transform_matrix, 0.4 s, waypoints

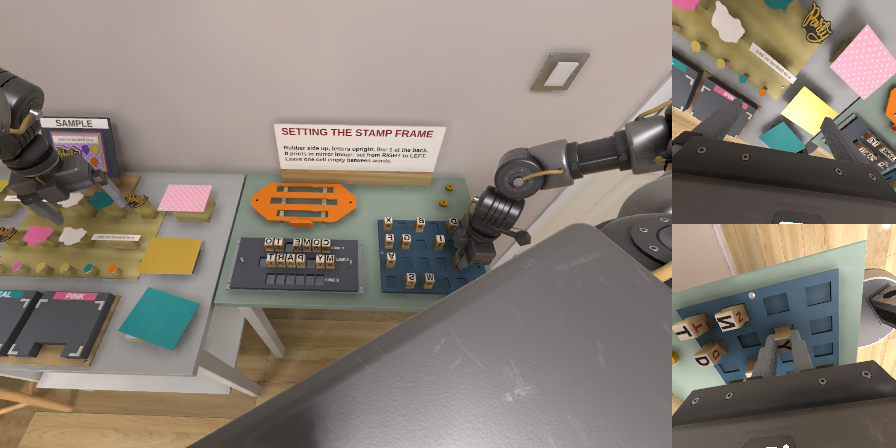R 284 -485 34, 0 0 -100, -87 50 0, 20. L 701 236 205, 1 0 -100, -10 -100 0, 110. Base. Head -28 55. Camera 113 -34 717, 50 -27 -82, -47 -88 0
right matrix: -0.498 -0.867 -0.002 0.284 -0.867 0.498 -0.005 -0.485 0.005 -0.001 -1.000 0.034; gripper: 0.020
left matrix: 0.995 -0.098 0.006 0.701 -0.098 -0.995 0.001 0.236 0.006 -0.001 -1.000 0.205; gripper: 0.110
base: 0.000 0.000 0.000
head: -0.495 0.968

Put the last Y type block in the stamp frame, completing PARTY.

right matrix: -0.487 -0.873 -0.002 0.300 -0.873 0.487 -0.005 -0.456 0.005 -0.001 -1.000 0.093; gripper: 0.000
left matrix: 0.995 -0.098 0.006 0.701 -0.098 -0.995 0.000 0.236 0.006 -0.001 -1.000 0.205
head: -0.492 0.968
